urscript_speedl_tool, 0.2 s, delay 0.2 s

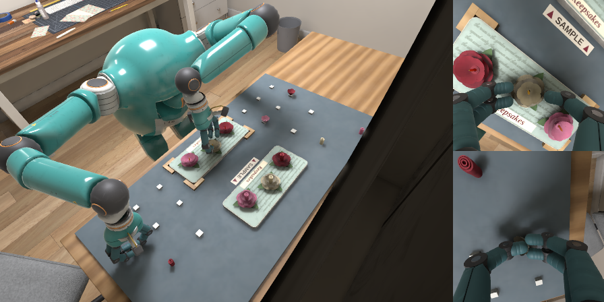R -294 693 258, -12 99 -10, -72 -15 -68, 0, tips 0 -9 130, 12 4 130, -12 4 130. L -92 669 594, 18 98 -11, -10 -9 -99, 43, tips 0 31 130, 12 -29 131, -12 -29 130. Base. Camera 715, -6 77 64, 100 7 0

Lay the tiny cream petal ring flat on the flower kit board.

speedl(in_tool([0.000, 0.000, 0.000, 0.00, 0.00, 0.00]), a=5) # right
rq_move(255) # right
set_thumb([0.000, 0.000, 0.000]) # right
set_index([0.000, 0.000, 0.000]) # right
set_middle([0.000, 0.000, 0.000]) # right
speedl(in_tool([0.064, -0.053, -0.058, 0.00, 0.00, 0.00]), a=5) # left
rq_move(169) # left
set_thumb([0.000, 0.000, 0.000]) # left
set_index([0.000, 0.000, 0.000]) # left
set_middle([0.000, 0.000, 0.000]) # left
set_base([0.000, 0.000, 0.00])
